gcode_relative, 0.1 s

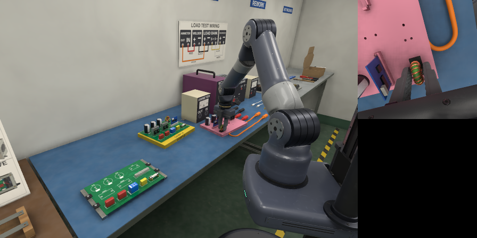R 257 -425 40, 1 -1 -100, -80 60 -1, 22. Base. Camera 285 620 540, 19 -89 -41, -98 -21 1

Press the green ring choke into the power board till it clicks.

G91 G1 X0.0 Y0.0 Z0.0 A0.0 B0.0 C0.0 S0.0
